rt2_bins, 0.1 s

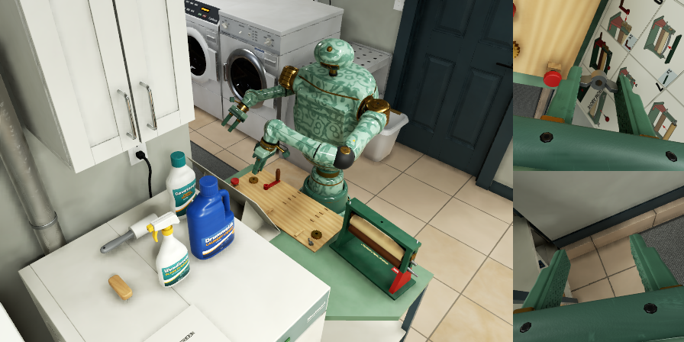R 240 -531 875, 74 -16 -65, -21 -98 1, 62. L 523 -19 1011, 26 -19 -95, 95 20 22, 35. Base. Camera 1539 960 2098, -57 -55 -61, -70 71 1

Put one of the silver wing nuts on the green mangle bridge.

0 128 128 128 128 128 128 112 131 147 133 130 126 131 253 128 128 128
